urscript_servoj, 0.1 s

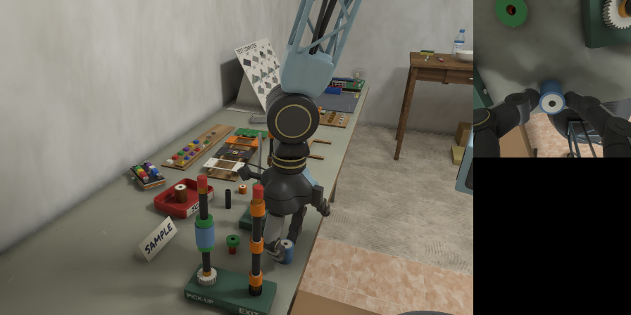R joints -51 38 -9 129 12 16 122, 420 319 41, 0 -5 -100, -1 -100 5, 28, tips 0 -27 176, 30 124 157, 0 24 179, -30 125 157. Torso joints 528. Camera 180 830 499, 51 -74 -43, -82 -57 0
servoj([-0.8842, 0.6673, -0.1567, 2.2450, 0.2115, 0.2766, 2.1312])
rq_move(208)
set_thumb([0.000, -0.027, 0.176])
set_index([0.030, 0.124, 0.157])
set_middle([0.000, 0.024, 0.179])
set_ring([-0.030, 0.125, 0.157])
set_torso([0.528])

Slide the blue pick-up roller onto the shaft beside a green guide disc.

servoj([-0.8964, 0.6486, -0.1654, 2.2488, 0.2106, 0.2923, 2.1364])
rq_move(237)
set_thumb([0.000, -0.018, 0.173])
set_index([0.030, 0.118, 0.163])
set_middle([0.000, 0.009, 0.173])
set_ring([-0.030, 0.118, 0.162])
